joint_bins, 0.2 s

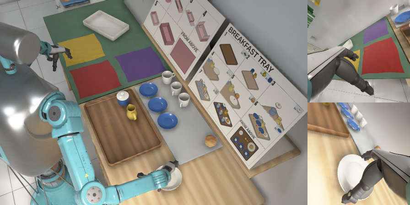R joints -42 42 35 92 86 -40 -47, 246 -567 26, 4 0 -100, 100 7 4, 96, tips 16 -23 117, 21 117 118, 4 116 120. L joints 16 21 -13 136 13 -105 24, 413 218 201, 0 0 -100, -100 0 0, 96, tips 15 12 123, 21 -106 124, 4 -106 125. Torso joints 361. Base. Camera -337 -915 1392, 52 37 -77, 57 -82 -1

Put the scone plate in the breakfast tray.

126 128 127 135 123 129 136 255 128 128 128 128 128 128 128 128 128 128 128 128 128 128 128 128 255 128 128 128 128 128 128 128 128 128 128 128 128 128
